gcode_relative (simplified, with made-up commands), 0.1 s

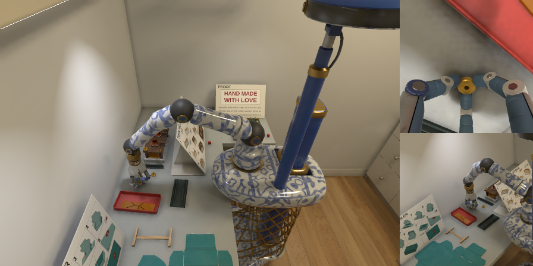R 601 11 15, -1 0 -100, 100 2 -1, 21, tips 0 -18 146, 16 9 146, -16 9 146. Base. Camera 308 827 993, -1 -78 -62, -100 1 1

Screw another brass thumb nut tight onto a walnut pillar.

G91 G1 X0.0 Y0.0 Z0.0 A0.0 B0.0 C0.0 S5.5
